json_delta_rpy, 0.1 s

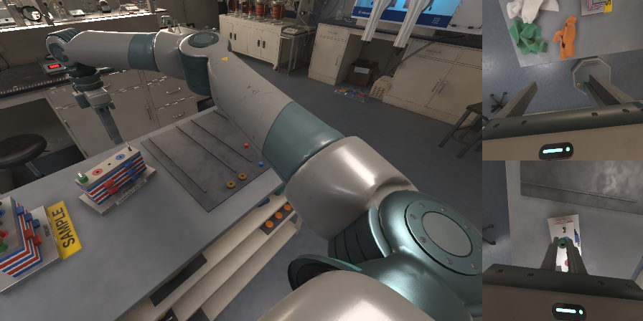R 780 -140 173, 0 0 -100, -100 0 0, 20. L 385 379 380, -1 -1 -100, 0 -100 1, 128. Base. Head -43 42. Camera 116 -55 571, 53 -51 -68, -69 -73 0

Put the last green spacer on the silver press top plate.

{"right": {"position": {"x": -1.1, "y": -5.1, "z": -1.1}, "grip": 0.08}}
